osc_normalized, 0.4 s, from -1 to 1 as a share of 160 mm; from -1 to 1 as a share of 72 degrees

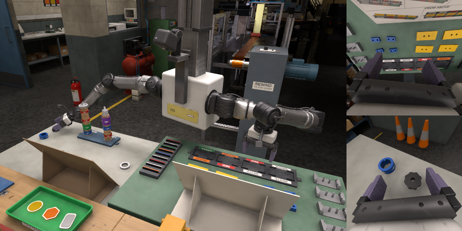R 384 -867 57, 73 -52 -44, -58 -81 0, 94. L 250 480 324, 0 0 -100, 0 -100 0, 94. Base. Camera 1082 669 865, -72 -53 -44, -60 80 2

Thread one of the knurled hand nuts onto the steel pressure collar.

[-0.061, -0.058, 0.011, -0.001, -0.003, -0.043, -0.36, 0.000, 0.000, 0.000, 0.000, 0.000, 0.000, -1.00, 0.000, 0.000, 0.000]
